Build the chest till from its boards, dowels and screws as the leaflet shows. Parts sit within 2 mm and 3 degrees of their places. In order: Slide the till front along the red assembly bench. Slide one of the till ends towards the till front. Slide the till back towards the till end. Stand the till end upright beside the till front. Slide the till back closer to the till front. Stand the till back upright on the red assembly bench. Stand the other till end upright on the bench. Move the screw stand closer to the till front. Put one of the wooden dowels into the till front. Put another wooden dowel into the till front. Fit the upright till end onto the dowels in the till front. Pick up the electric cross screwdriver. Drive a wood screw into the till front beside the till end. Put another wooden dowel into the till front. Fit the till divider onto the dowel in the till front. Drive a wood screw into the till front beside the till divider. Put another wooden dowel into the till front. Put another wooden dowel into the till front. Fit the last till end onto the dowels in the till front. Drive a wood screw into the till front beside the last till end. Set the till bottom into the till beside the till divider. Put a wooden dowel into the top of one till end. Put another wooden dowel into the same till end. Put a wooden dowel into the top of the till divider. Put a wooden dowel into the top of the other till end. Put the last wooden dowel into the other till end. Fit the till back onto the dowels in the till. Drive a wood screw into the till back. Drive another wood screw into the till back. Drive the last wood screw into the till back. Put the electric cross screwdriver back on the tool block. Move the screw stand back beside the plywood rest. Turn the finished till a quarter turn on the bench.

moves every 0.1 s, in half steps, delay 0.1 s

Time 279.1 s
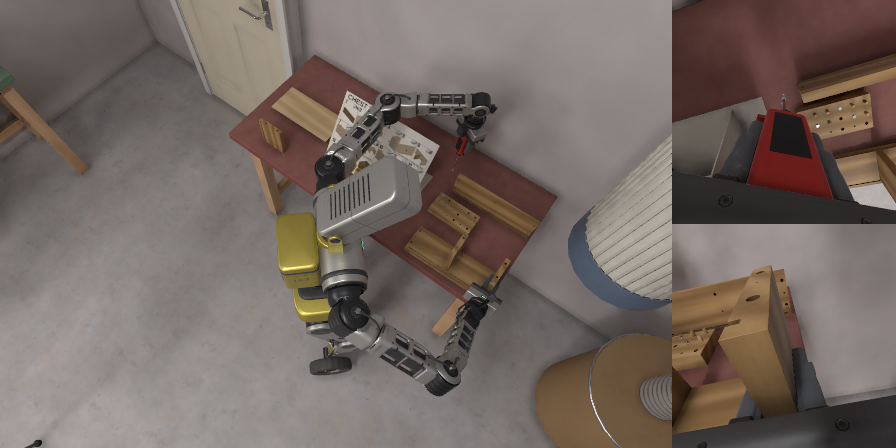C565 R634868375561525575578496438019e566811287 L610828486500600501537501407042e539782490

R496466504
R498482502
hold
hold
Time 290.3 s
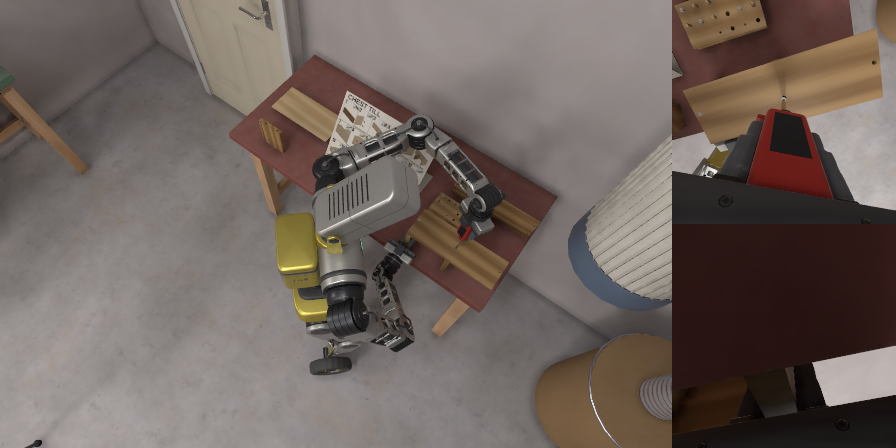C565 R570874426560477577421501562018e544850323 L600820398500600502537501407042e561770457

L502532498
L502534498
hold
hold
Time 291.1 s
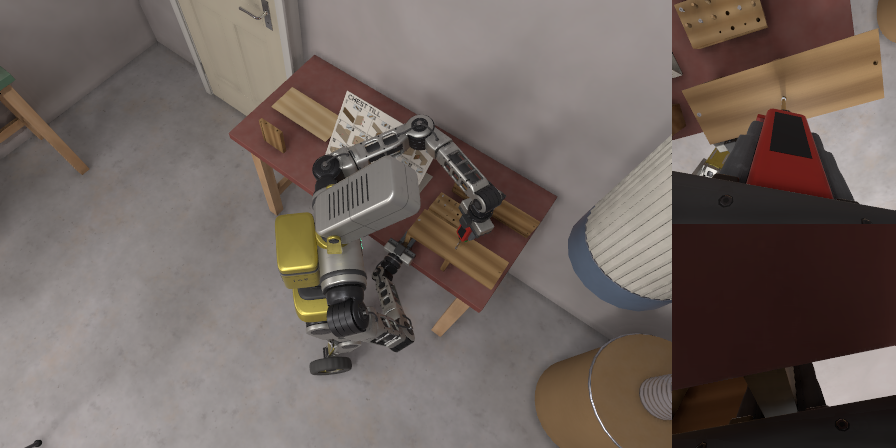C565 R570874426560477577421501561018e544850323 L600820397500600502538502407042e561771457

hold
L502532498
L502532498
L502534498
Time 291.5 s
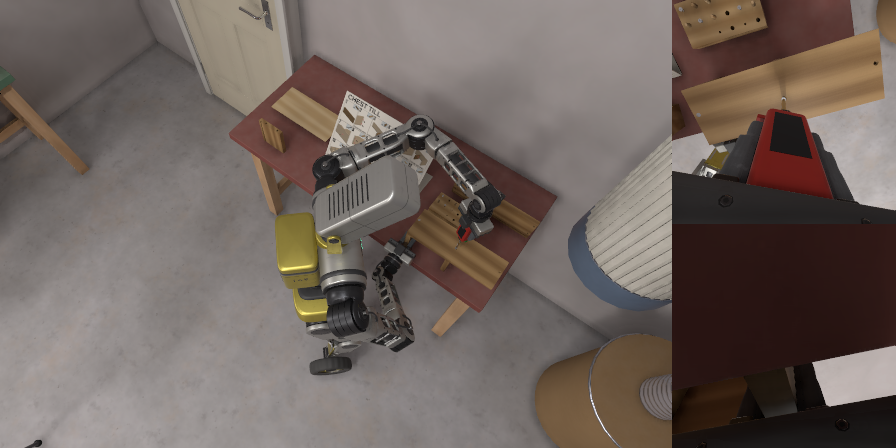C565 R570874426560477577421501561018e544850323 L600821398500600502538502407042e561771457

hold
hold
hold
L502534498
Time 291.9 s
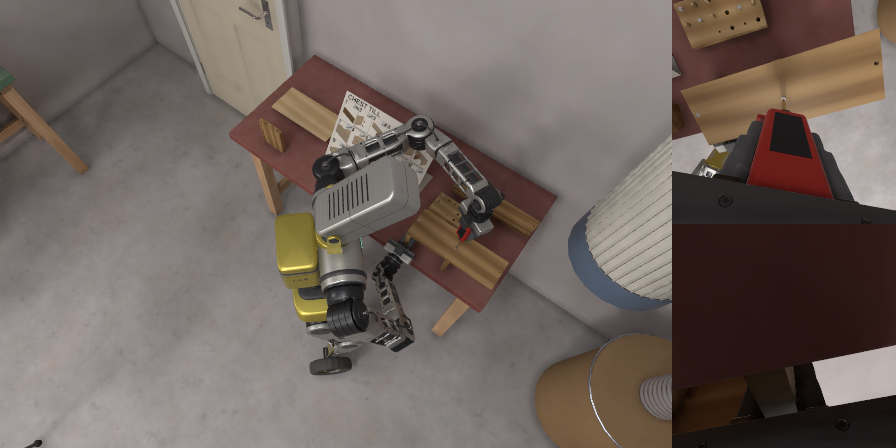C565 R570874426560477577421501561018e544850323 L600821398500600502538502408042e561771457

hold
hold
hold
L500532498
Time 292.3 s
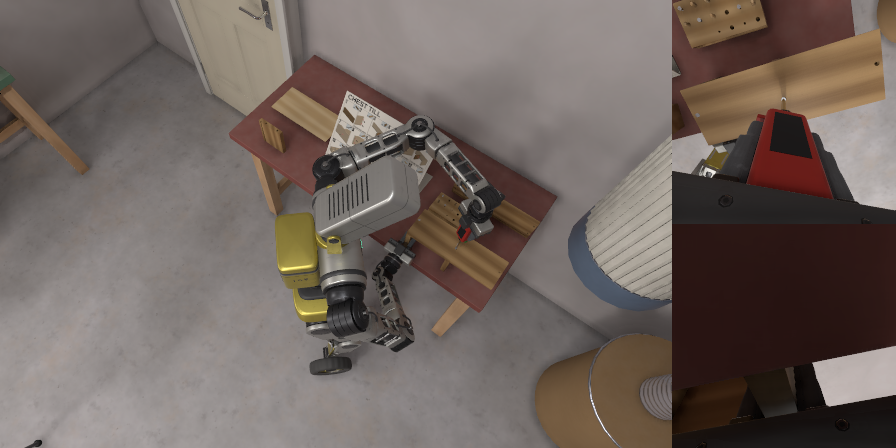C565 R570874426560477577421501562018e544850323 L600822398500600502538502408042e561771457

L500534498
hold
hold
hold
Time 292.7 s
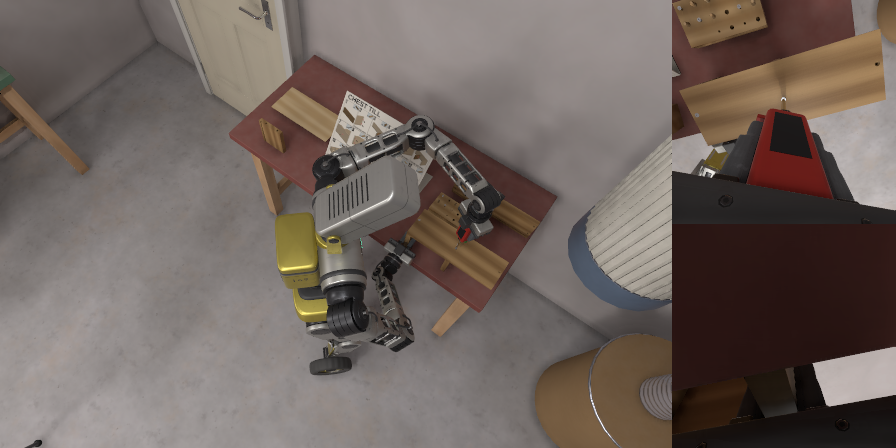C565 R570874426560477577421501562018e544850323 L600822398500600502538502408042e561771457

L502534498
hold
hold
hold
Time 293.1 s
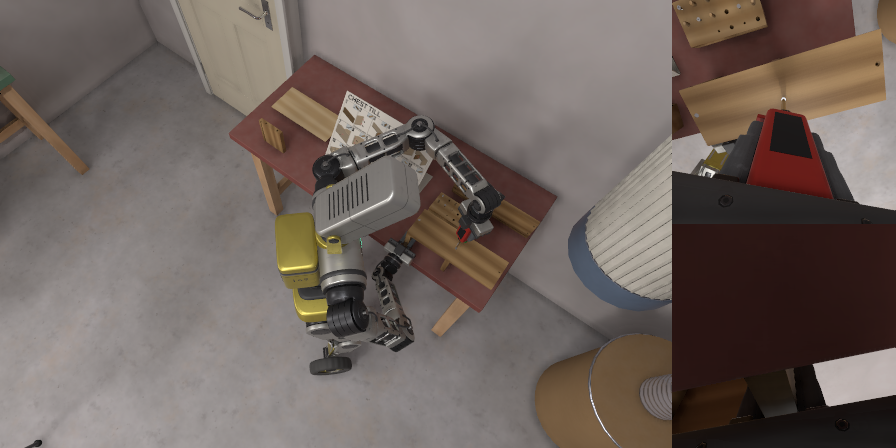C565 R570874426560476577421501562018e544850323 L600822398500600502538502408042e561772457

L500534498
R500500498
hold
hold
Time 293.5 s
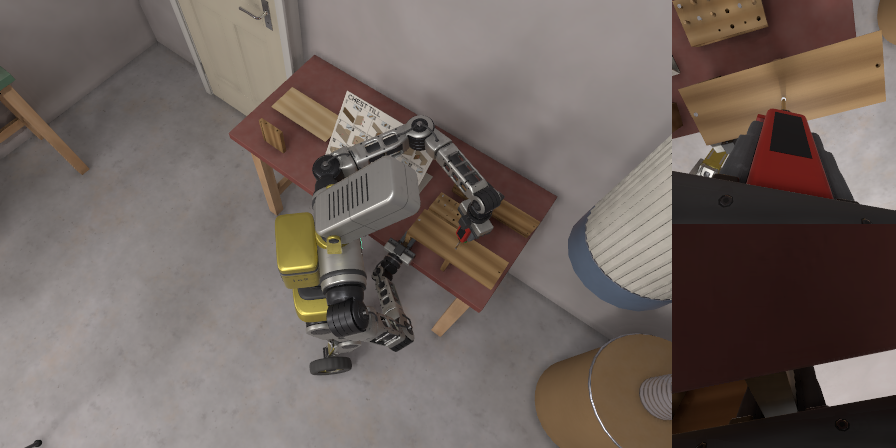C565 R570874426560476577421501562018e544850323 L600822398500600502539501408042e561772457

hold
L502528498
L500520498
L500506498
L500486502496508500500
L496462510496508500500
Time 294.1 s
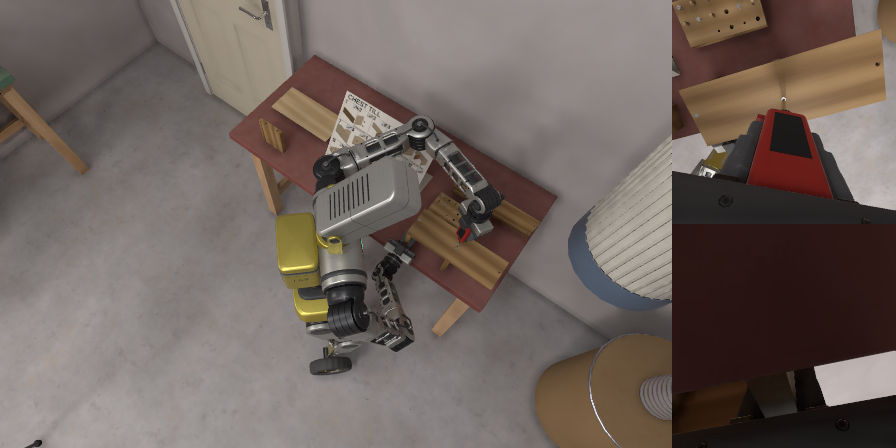C565 R570874426560476576421501562018e544850323 L600822398500600501537501407042e561772457

L488444522
L469448549500502500500
L450460577
L440466595e442488589
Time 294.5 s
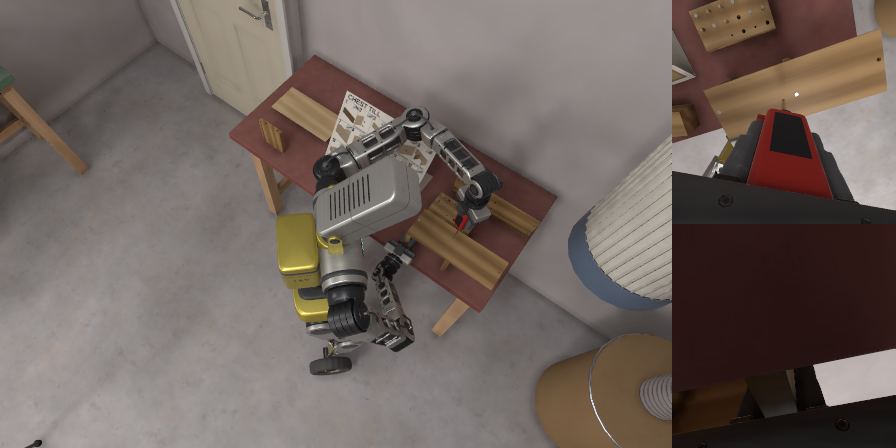C565 R570874426560476576421501562018e544850323 L593811408500600500534500406042e555768469

L434468603500500502500e430494593
L432470605e422500588
L432472605e416504580
L436474607e410512574
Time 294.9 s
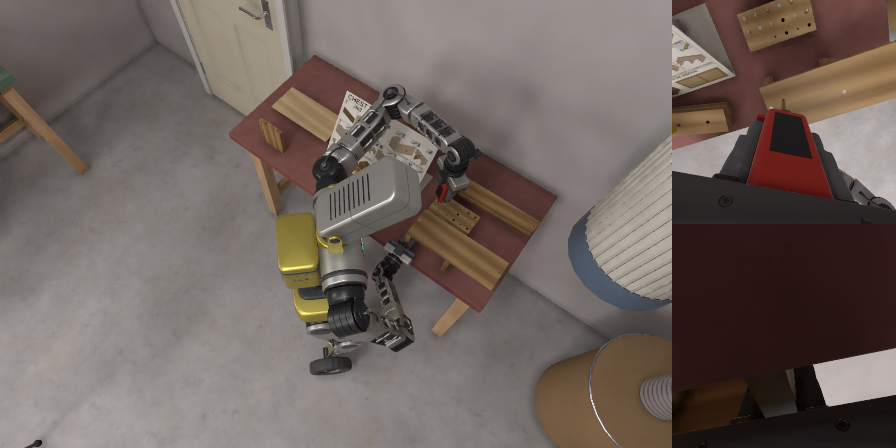C565 R570874426560476576421501562018e544850323 L581805428500600499534499406042e542767484

L440474607e409516564
L440476605e409520554
L442478599e411520544
L452482575
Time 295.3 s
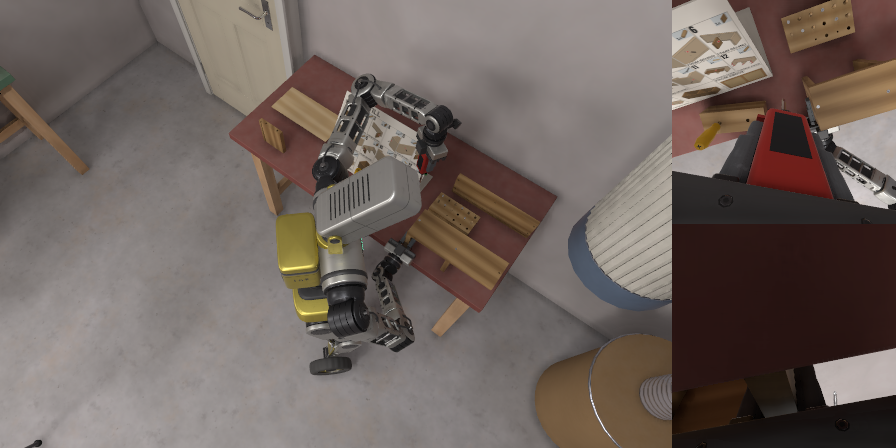C565 R570874425560476576421501562018e544850323 L567800452500600499534499406042e522771498

L469488549
L485494524
L496496508
hold
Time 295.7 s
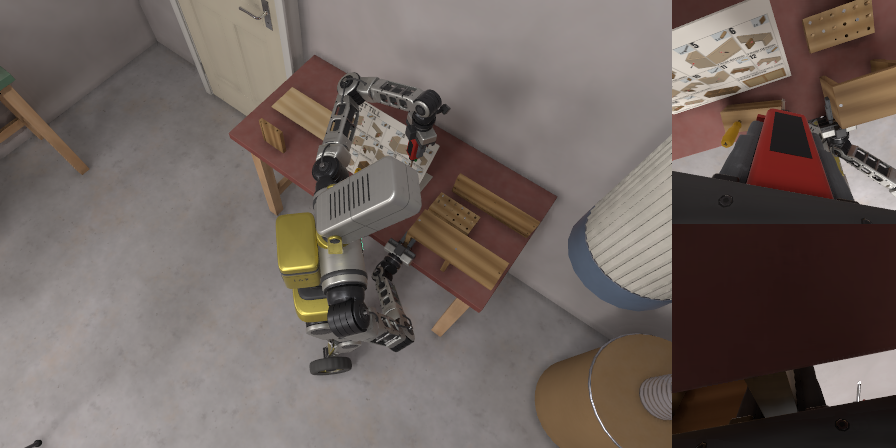C565 R570874425560476576422501562018e544850323 L561798461499600500534500406042e511774503

hold
R500494500
R502486498494500492500
R504478498484500480500e518488490
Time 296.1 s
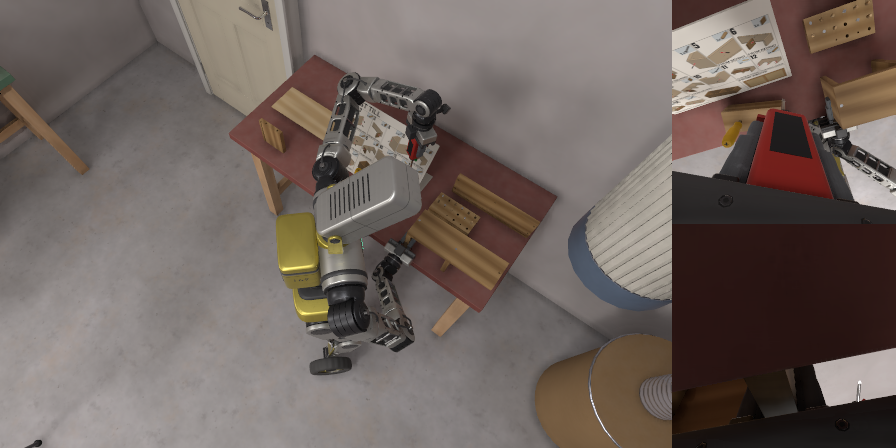C565 R570874425560476576421501562018e544850323 L561798461499600500534500406042e511774503

R506474496475500463500e524484489
R510480492465500451500e528480483
R516490486459502441500e531478477
R524492483455502439500e533474475
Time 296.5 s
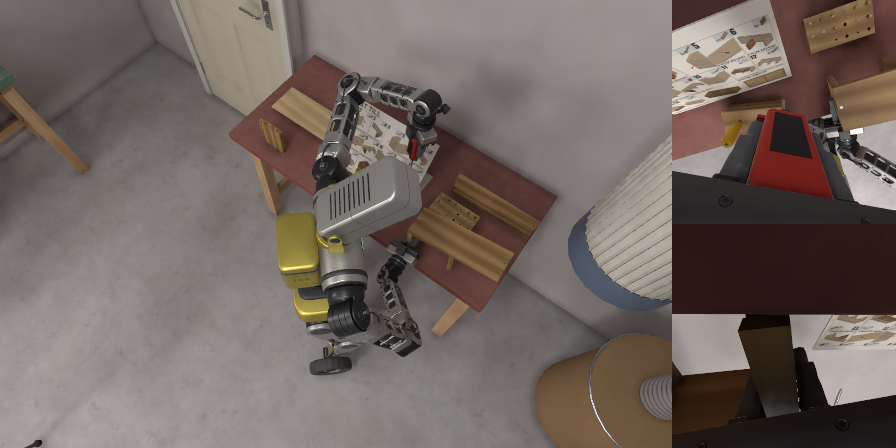C565 R573871423553478582428538557020e550845317 L561798461499600500534500406042e511774503

R531494477455502441500e533470469
R535496471457502441500e533466465
R539498465457502441500
R545496461457502441500
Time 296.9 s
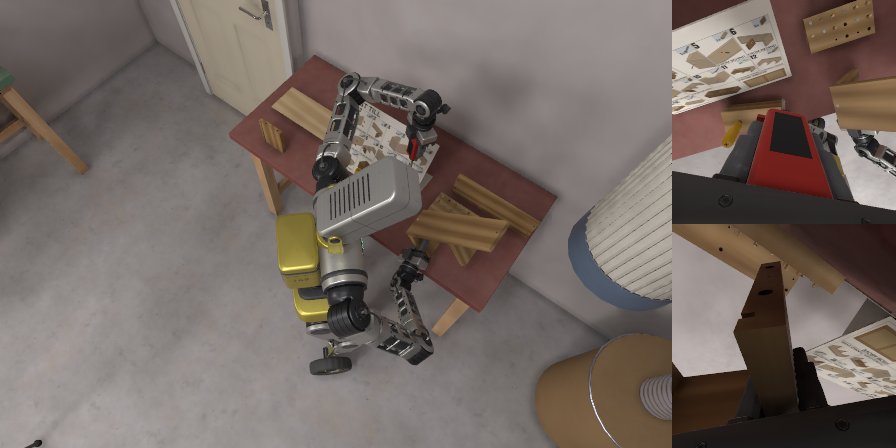C565 R581871417545486588453580537018e557838309 L561798461499600500534500406042e511774503

R549496459459500443500
R555498457459502445500
R557498455461502447500
R557496455461502449500
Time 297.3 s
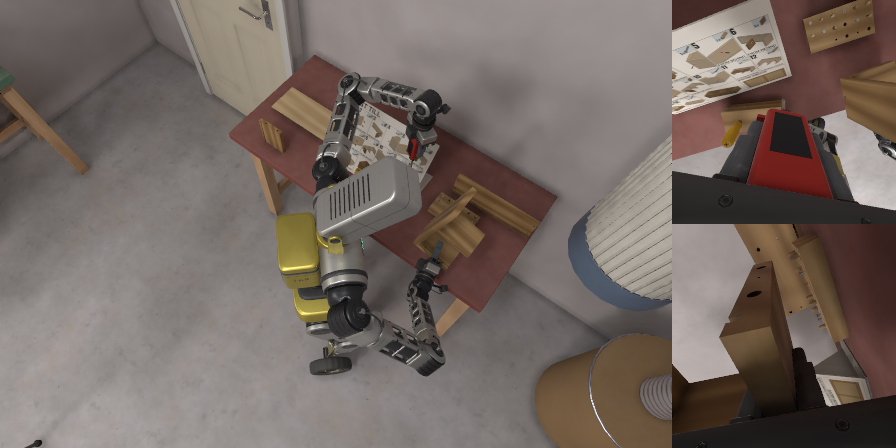C565 R592871408542498591492600506018e563829301 L561798461499600500534500406042e511774503

R557496455463502451500
R555494457465500451500e516462478
R555494459467500453500
R553494459465502455500
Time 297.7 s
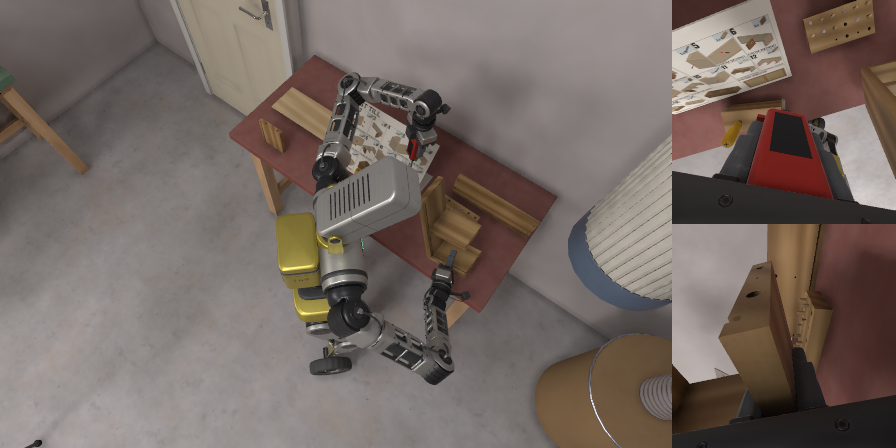C565 R603871399542508590528594478018e565822296 L561798461499600500534500406042e511774503

R549494459465502455500
R543494461467500453500
R541494463467500453500
R537496469465502453500e500486488
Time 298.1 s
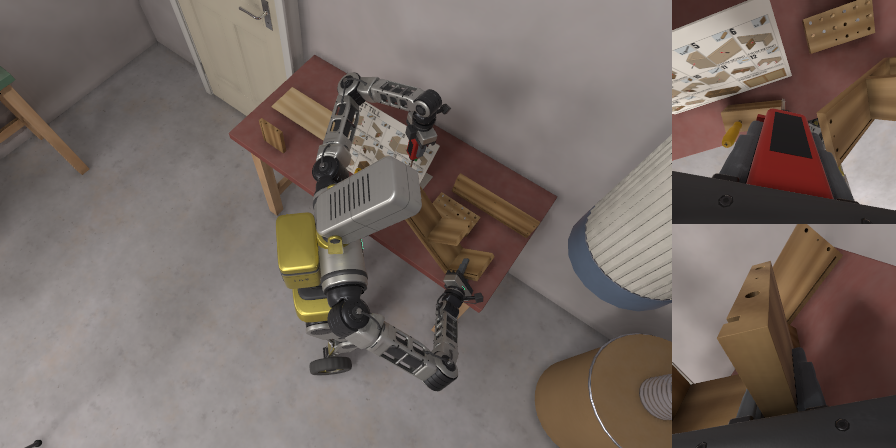C565 R614872390548518586560565452018e566817291 L561798461499600500534500406042e511774503

R531494475465502453500e502488494
R518496482465498455500e502490496
R512498488469498457500e504494502
R506508494479498470500
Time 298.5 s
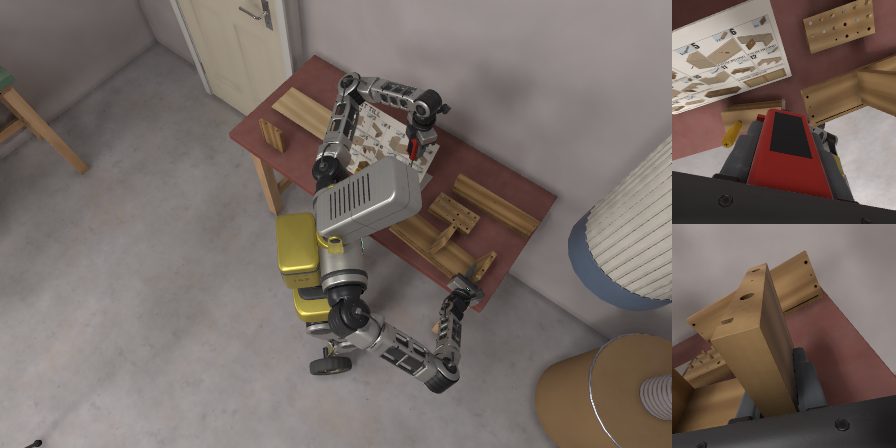C565 R622872385559524577577514438019e567815290 L561798461499600500534500406042e511774503

R500514498488500484500
R496514500496500496500
R498512500502498500500
R498510500
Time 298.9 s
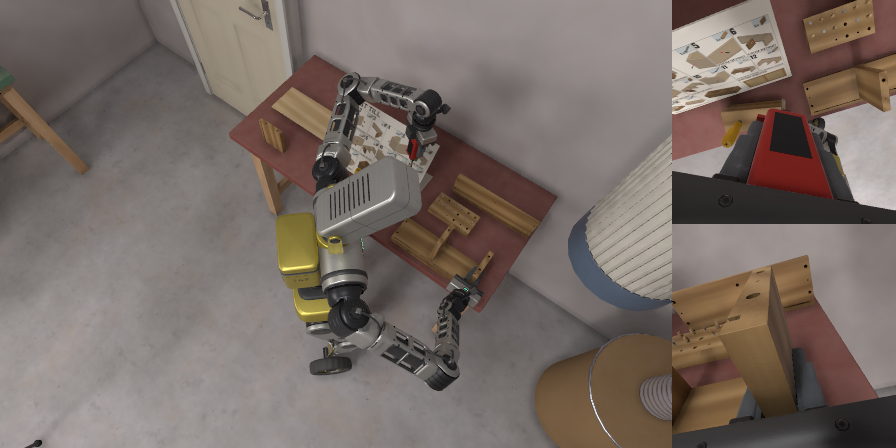C565 R622875384561522576578501437018e567816292 L561798461499600500534500406042e511774503

R498512500496500502532
hold
hold
hold
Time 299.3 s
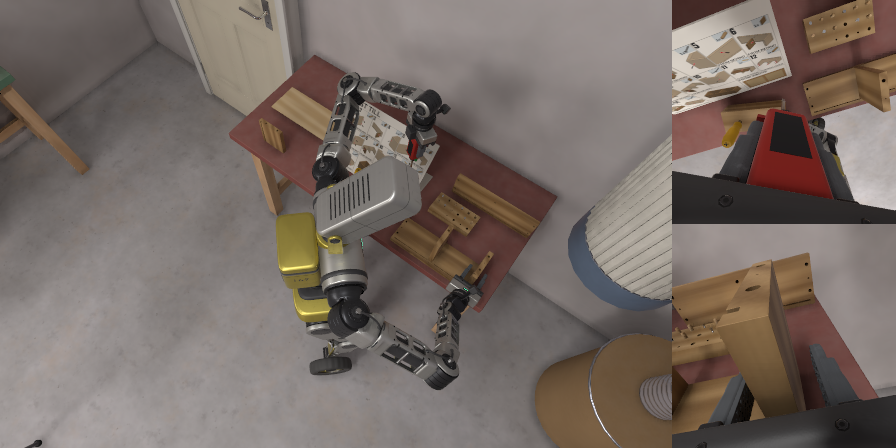C565 R622876385561524576578500437050e567816292 L561798461499600500534500406042e511774503

hold
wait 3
R500502498
R502504498
R502502498
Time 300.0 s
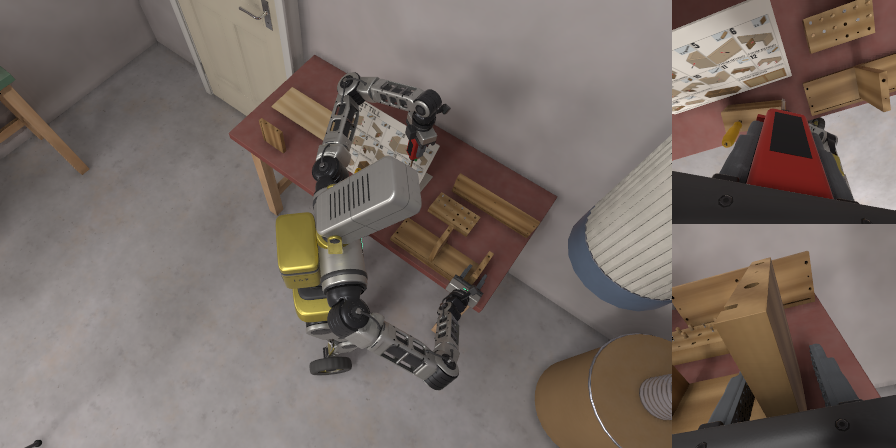C565 R622877384561524576578501437050e566817292 L561798461499600500534500406042e511774503

hold
hold
R492492492
R484486482
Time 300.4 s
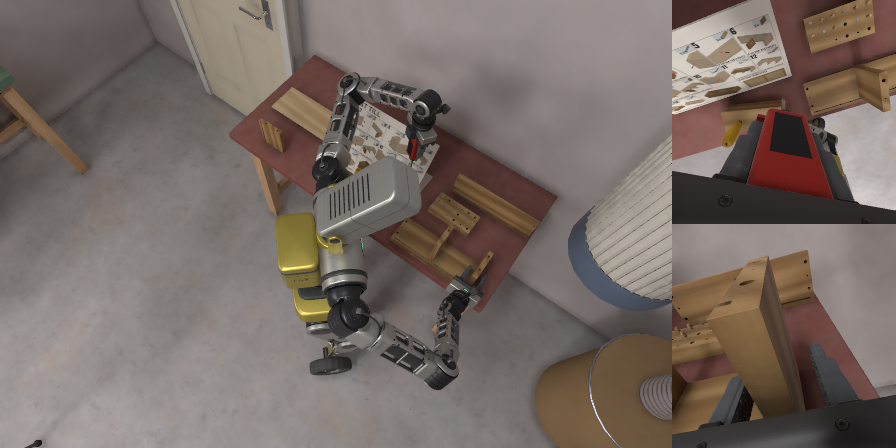C565 R621876384561524576578501437050e566816291 L561798461499600500534500406042e511774503

R471478463500500498500
R457474447
R446474429498500500500
R436474415498500502500e452462419
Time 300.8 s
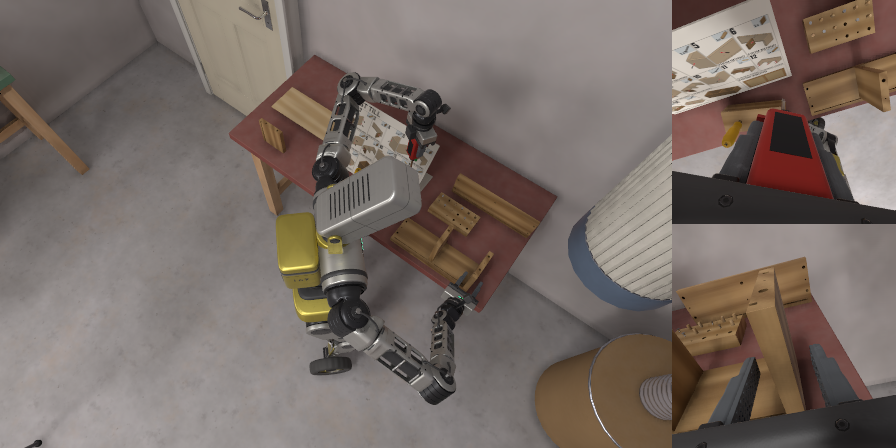C565 R613871372561525575578500437050e560811278 L561798461499600500534500406042e511774503

R432476402500502510500e438456415
R434480395500504520500e422450412
R443486385497508536500e406440414
R453492383495512548500e402438428
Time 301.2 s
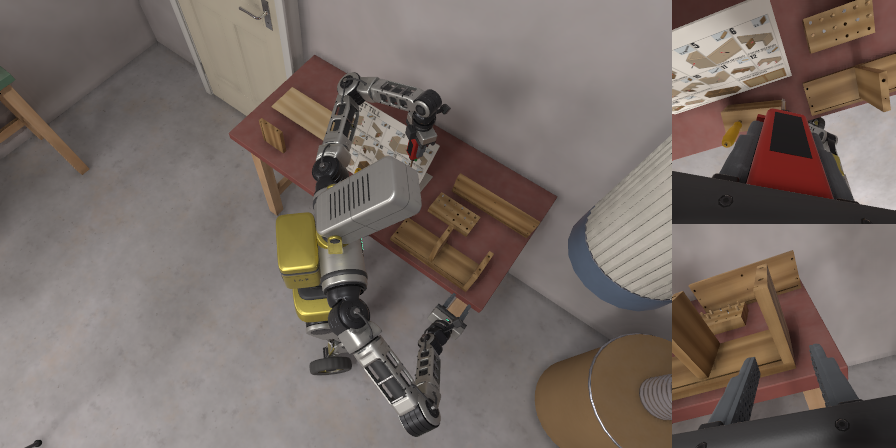C565 R599866348559536572574511434050e543800259 L561798461499600500534500406042e511774503

R466494407495512542500
R477496433495512530500
R485496444495510526500
R485496446497510524500
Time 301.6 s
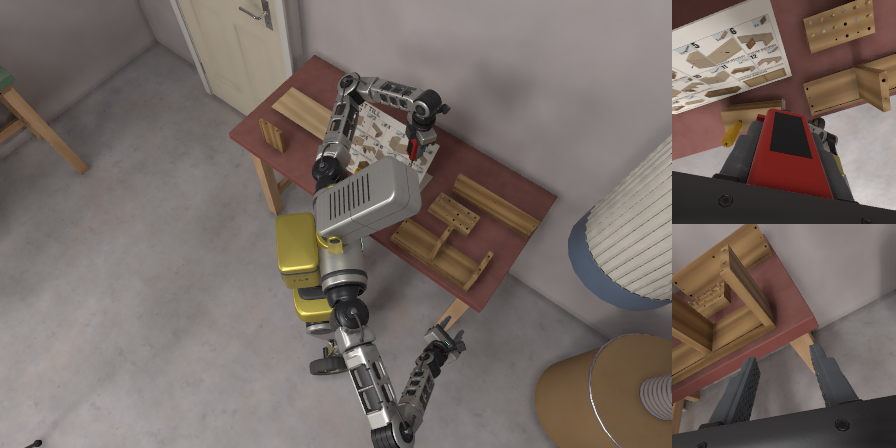C565 R593865331554553566563527427050e527792250 L561798461499600500534500406042e511774503

R481492442497510526500
R472490413493518536500
R463486379489526546500e388492488
R451478357487532550500e378498495
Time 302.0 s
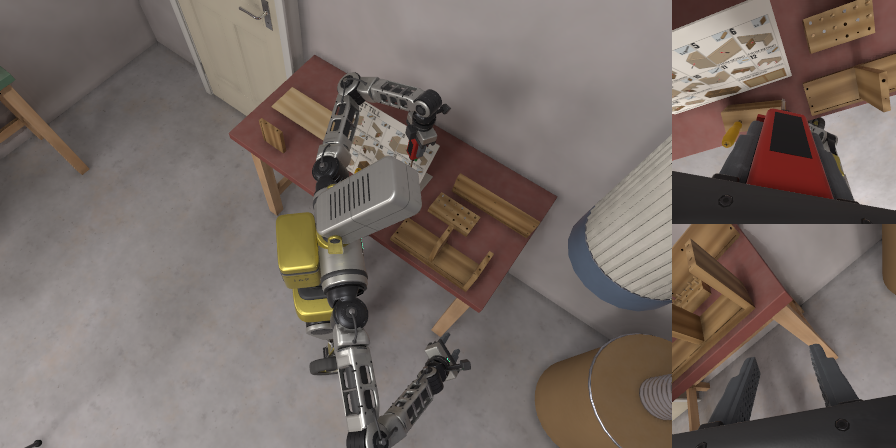C565 R586863312546570556543537418050e509789247 L561798461499600500534500406042e511774503

R441470349485534552500e386500504
R436466339483538552500e408496510
R434462333479542550500e432488511
R434456333477544546500e456484509
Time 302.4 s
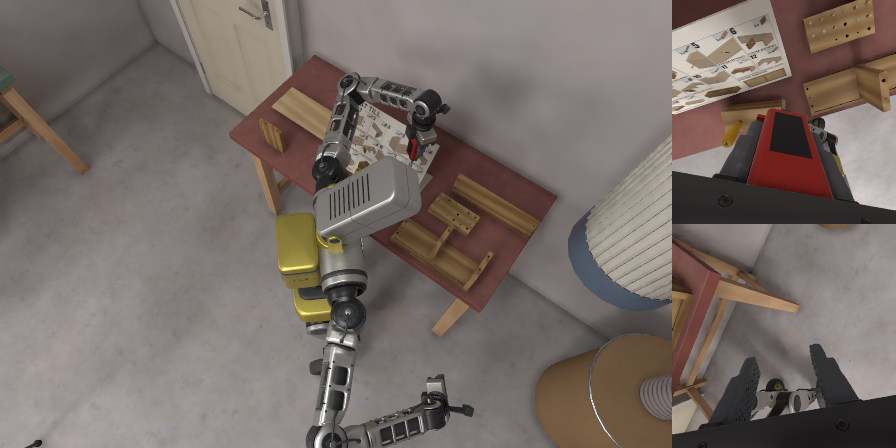C565 R574856281531587537508537407050e491789248 L561798461499600500534500406042e511774503

R434448335475546541500e472486505
R432442338473546539500e482482506 Le500498500
R429438344471544535500e490478504
R441448377475536527500e496482502
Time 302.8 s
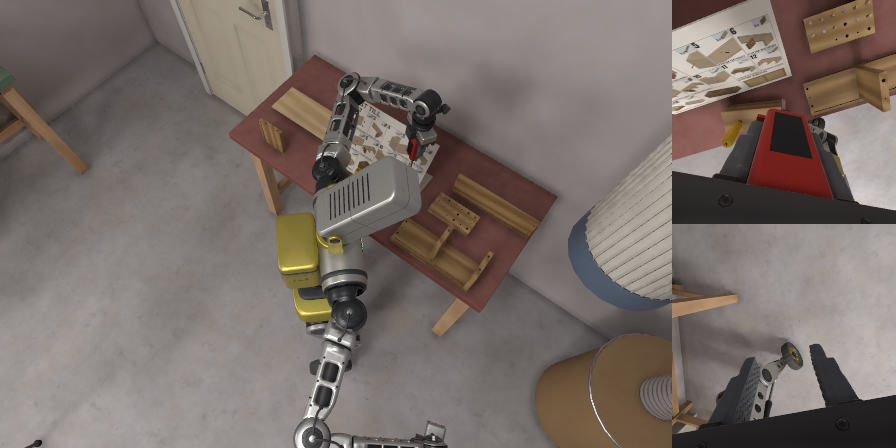C565 R559844245510599512466515407050e483785250 L561798461499600500534500406042e511774503

R460462413482526518500e502486500
R481480452490512510500e506496498
R496494482e506498498
R502500496498500500500
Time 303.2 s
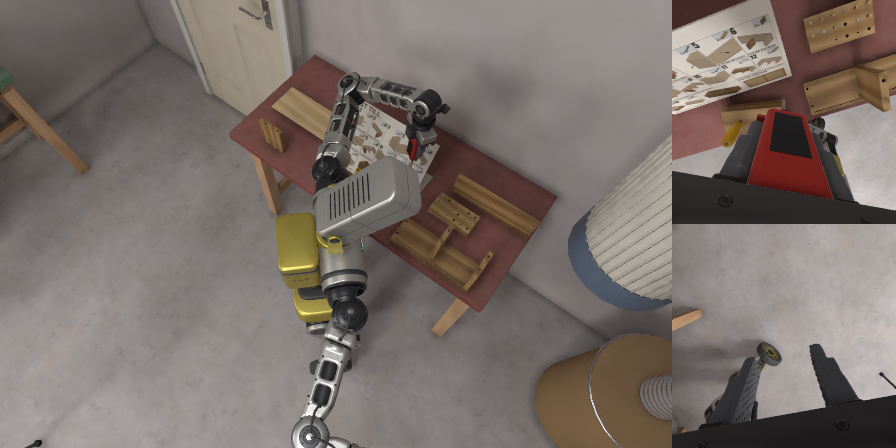C565 R551837229500600501451501413050e482783250 L561798461499600500534500406042e511774503

R502500500
hold
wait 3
R502500500
hold
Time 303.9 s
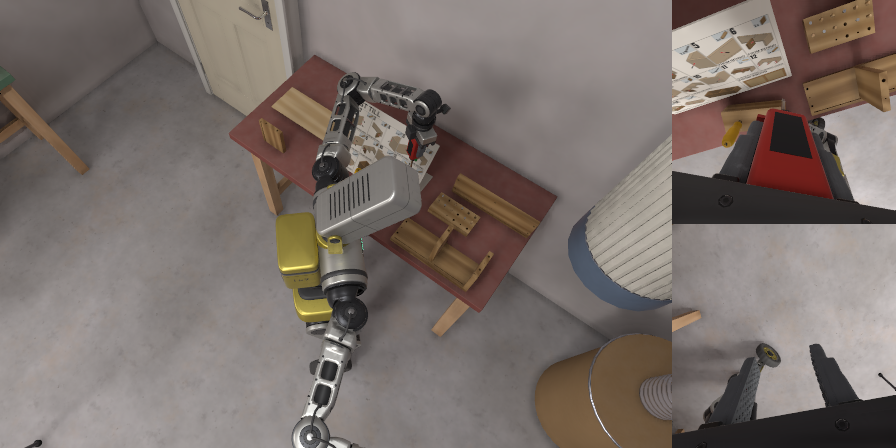C565 R552837229500600500451500413050e483783250 L561798461499600500534500406042e511773503

hold
hold
B496500505
B487500514
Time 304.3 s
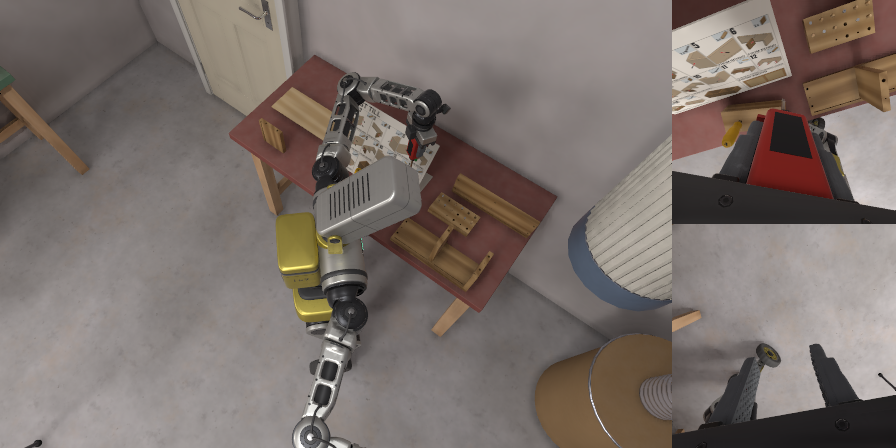C565 R552837229500600500451500413050e483783250 L560798461499600500535500406042e510773503

B476499526
R496498500500500500500 B466499537
R498500500 B457498547
L496498502 B449498555
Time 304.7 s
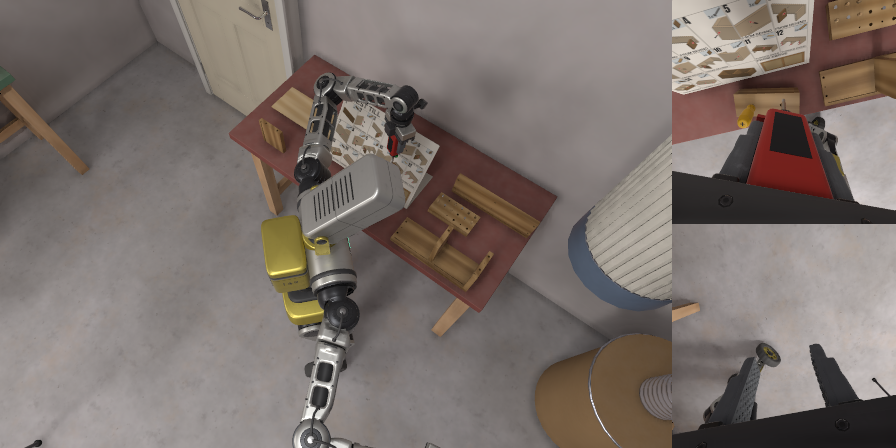C565 R553837234500600500459500409050e483783249 L541798466499600500543500410042e492773503

R500500500 B443497562
B439496567
R500500500 B436496570
B435496571
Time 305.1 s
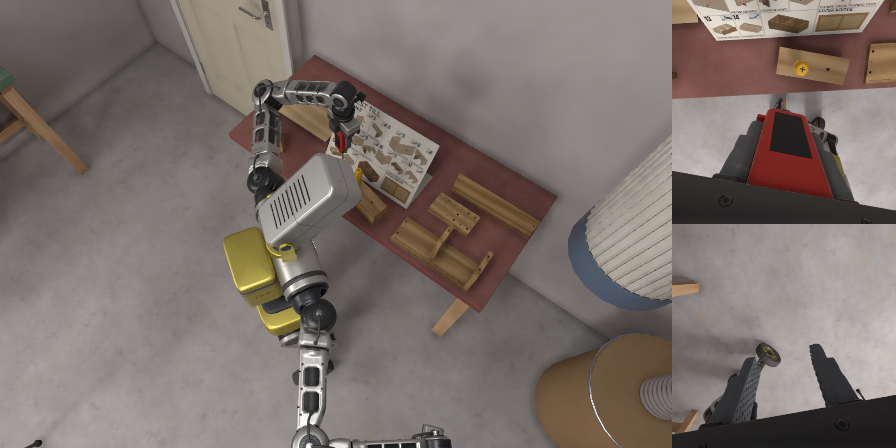C565 R554837246500600500481500402050e483783244 L490798469499600499562500422042e429774493

B436496570
B439496568
B443496563
B449497556
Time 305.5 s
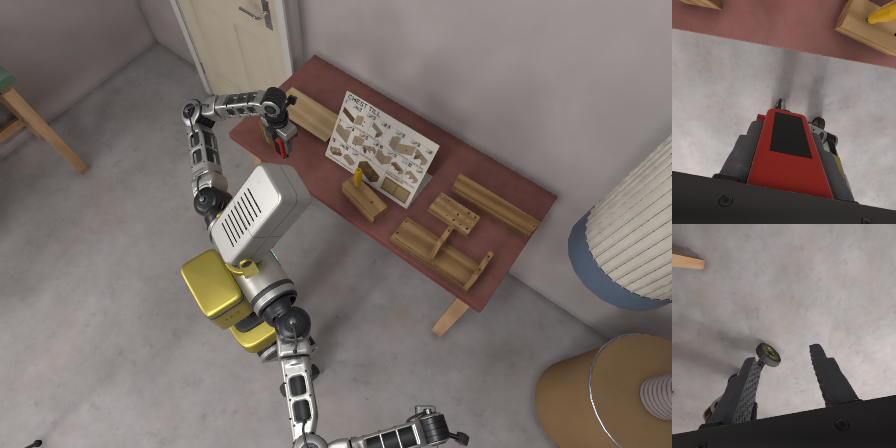C565 R553837258500600500502500400050e483783240 L443798462500600499577500436042e379774472

B457498548
B466499538
R503502500 L504498501 B475499527
R501502498 B485500516
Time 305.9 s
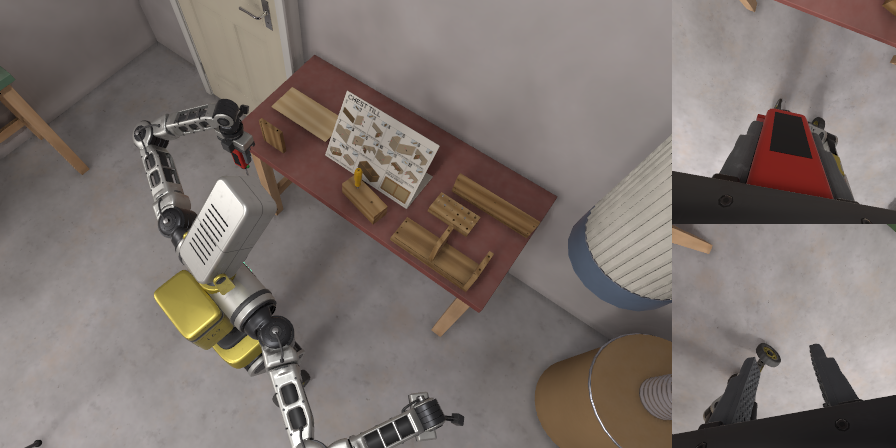C565 R551837264500600500514500401050e484783238 L417798453500600499584500446042e352774456

R500502497 L506498499 B496500507
R500500500 B506500508
B514500518
R503500503 L500500503 B521501531
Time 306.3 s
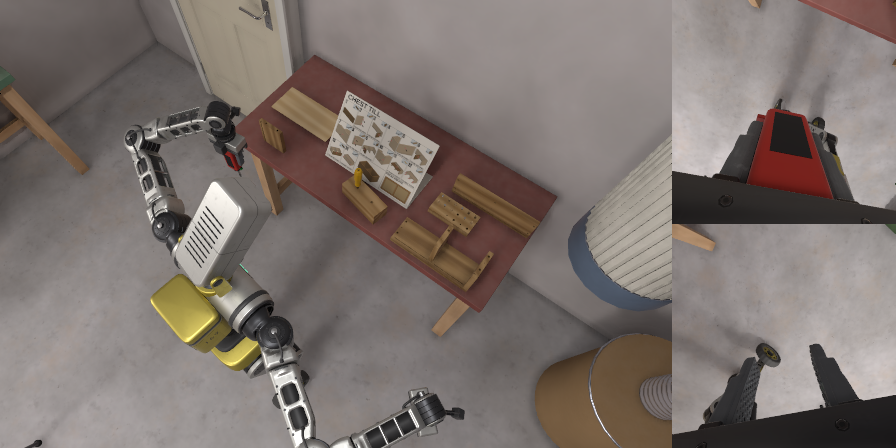C565 R555837269500600500518500402050e488782242 L415798454500600499586500449042e349773455

B528501541
R502500504 B535502551
B541502559
B545503565
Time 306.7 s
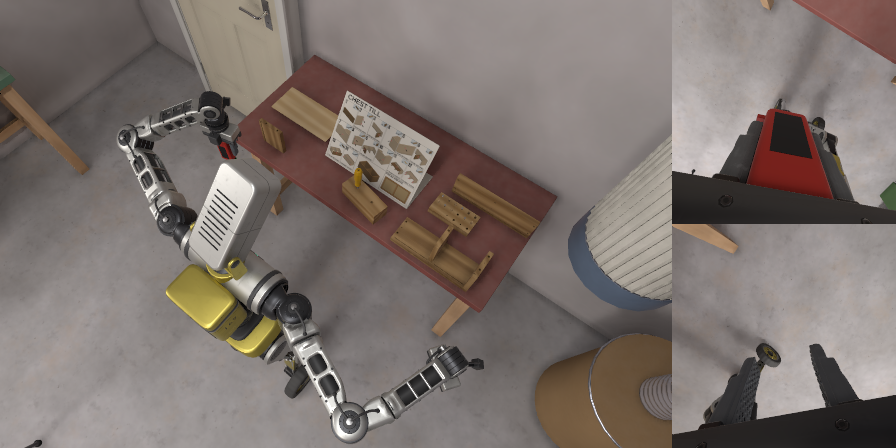C565 R571837298500600500530500405050e505783258 L408798463500600499592500461042e344774455

L498498501 B549503570
L497498500 B551504574
B552504576
B552504575
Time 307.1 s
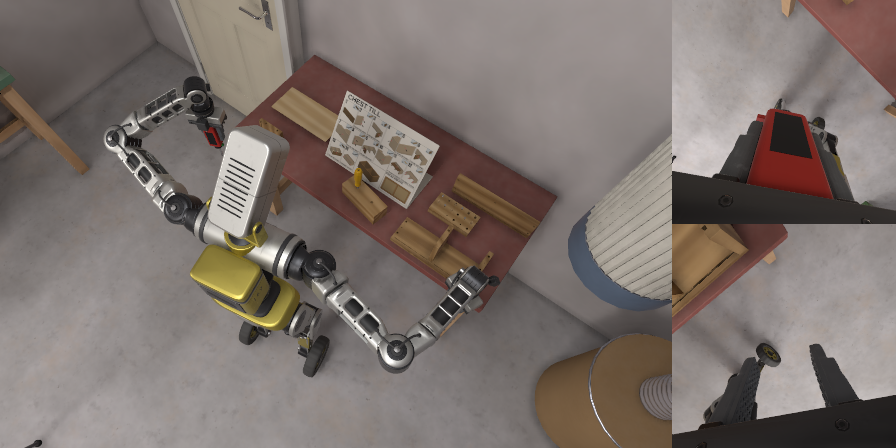C565 R591837360500600500553500415050e540782309 L392798479500600499599500485042e331774455

R498498501 B550503573
B547503569
B544503563
R499500498 B539502555
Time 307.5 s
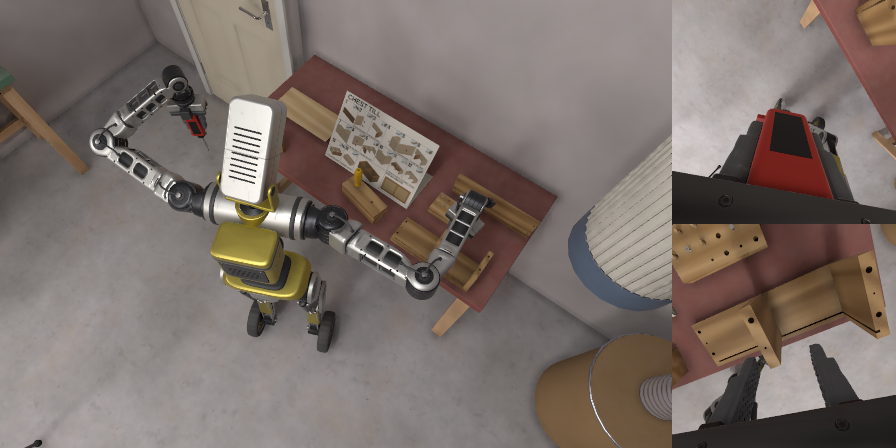C565 R596837409500600500568500427050e554782344 L378798487500600499600500504042e324774452

R501500498 B532501547
B525501537
B518501526
R499500496 L500498500 B511500515
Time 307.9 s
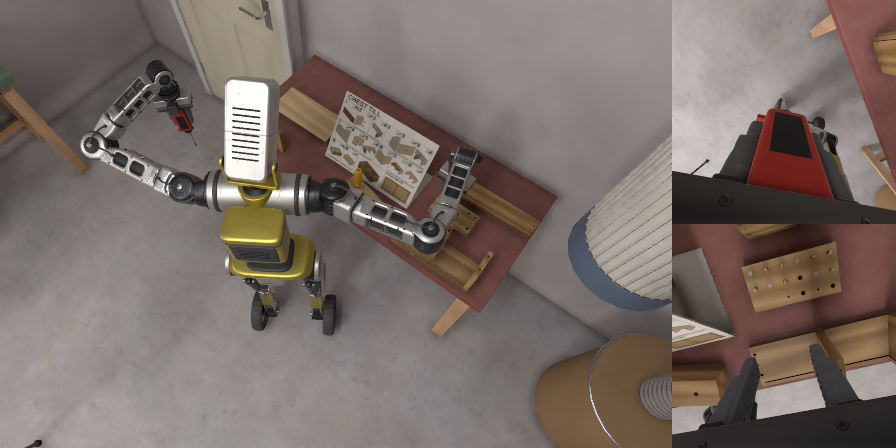C565 R594837444500600500577500437050e561782377 L367798492500600499598500518042e318774450

L502498500
R501500496
hold
L500498500
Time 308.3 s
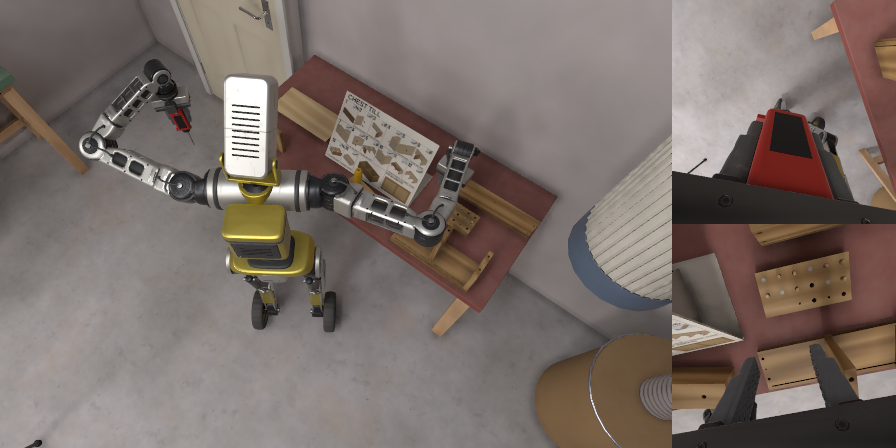C565 R594837447500600500578500438050e562782383 L366798492500600499598500519042e317774450

hold
hold
hold
hold
R503522506500500500468
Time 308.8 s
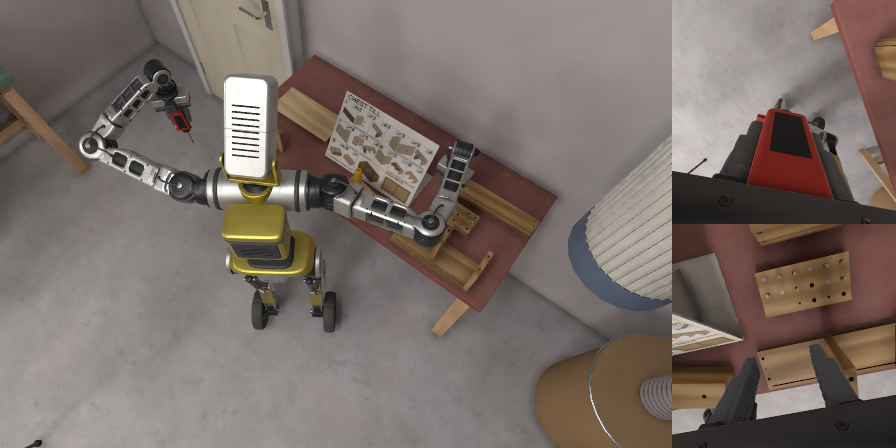C565 R594837447500600500578500438050e562782383 L366798493500600499598500519042e317774450

R504550516
R508584527
R509612533500502500500
R509626537e522514558
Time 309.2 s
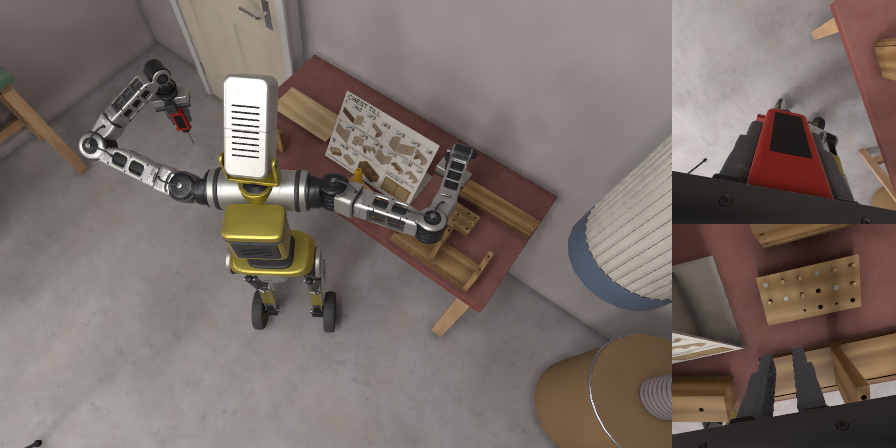C565 R594847451500600500578500438018e564783387 L366798493500600499598500519042e317774450

R507622535e523518566
R506594529e516514558
R503560522
R499530510
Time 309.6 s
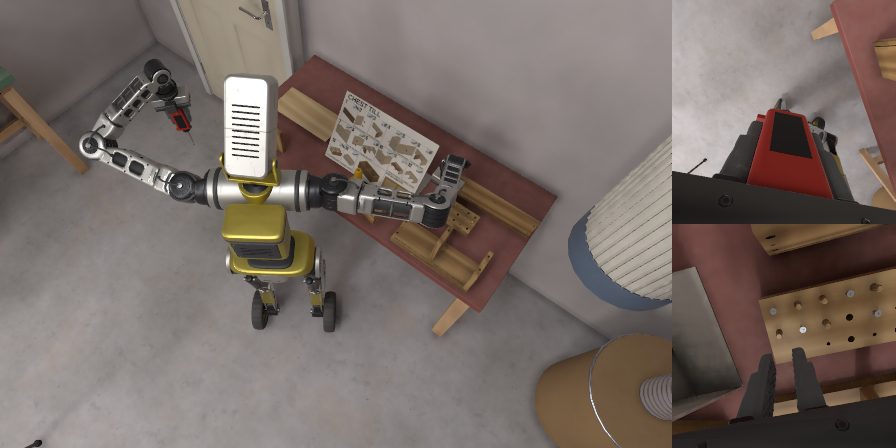C565 R596874459500600499578500437018e569786403 L366798493500600499598500519042e317774450

hold
hold
hold
R502506502500502500500
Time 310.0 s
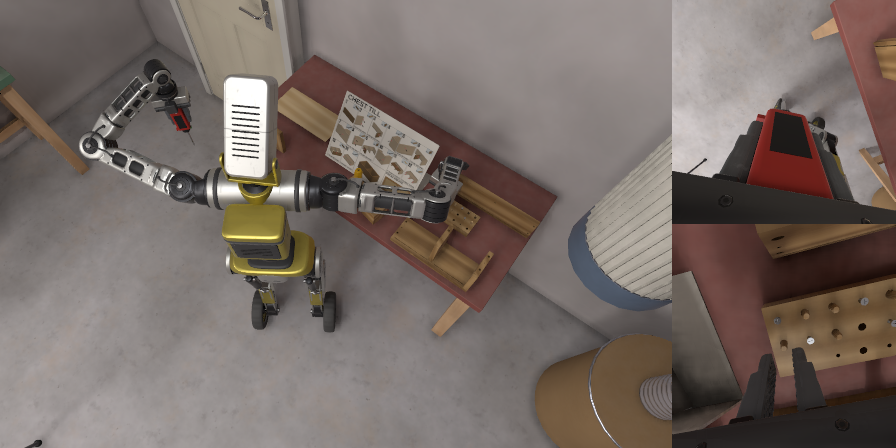C565 R596876460500600500578500437018e569786403 L366798493500600499598500519042e317774450

R502514502
R502524500
R502530498
R502528500
